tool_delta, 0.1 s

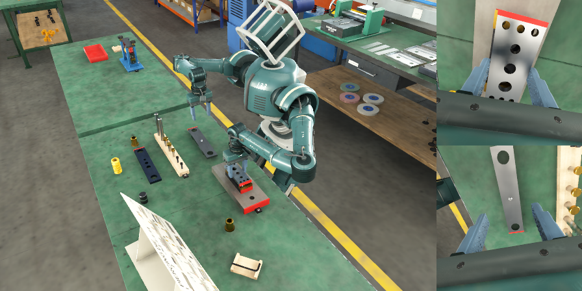R -114 866 1379, 1 100 1, -89 1 -46, 66. L 43 977 1094, -1 100 -1, -89 -1 -46, 56. Base. Camera 1067, -2 61 80, 100 4 0

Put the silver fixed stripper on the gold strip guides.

R500500500 L500494505500500500490 B500500500
